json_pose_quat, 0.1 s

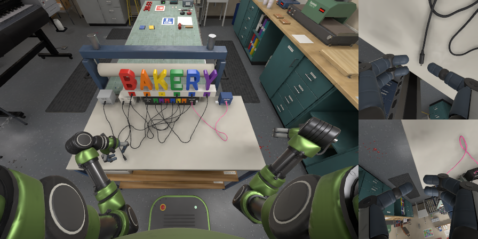R 423 -482 177, 49 11 -86, 11 98 18, 18, tips 0 -18 130, 12 17 130, -12 17 130. L 368 327 50, -4 -4 -100, 62 -79 1, 32, tips 0 25 130, 12 -24 131, -12 -24 131. Base. Head 0 55. Camera 104 8 760, 57 0 -82, 0 -100 1
{"right": {"position": [0.423, -0.482, 0.177], "rotation": [0.249, 0.075, 0.962, 0.076], "gripper": 0.018, "thumb": [0.000, -0.018, 0.130], "index": [0.012, 0.017, 0.130], "middle": [-0.012, 0.017, 0.130]}, "left": {"position": [0.368, 0.327, 0.050], "rotation": [0.015, 0.945, 0.325, -0.025], "gripper": 0.032, "thumb": [0.000, 0.025, 0.130], "index": [0.012, -0.024, 0.131], "middle": [-0.012, -0.024, 0.131]}, "base": [0.000, 0.000, 0.000], "head": [-0.001, 0.960]}

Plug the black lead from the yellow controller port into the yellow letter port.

{"right": {"position": [0.423, -0.486, 0.175], "rotation": [0.249, 0.076, 0.962, 0.079], "thumb": [0.000, -0.018, 0.129], "index": [0.012, 0.018, 0.130], "middle": [-0.012, 0.018, 0.130]}, "left": {"position": [0.368, 0.324, 0.051], "rotation": [0.013, 0.945, 0.325, -0.024]}, "base": [0.000, 0.000, 0.001]}
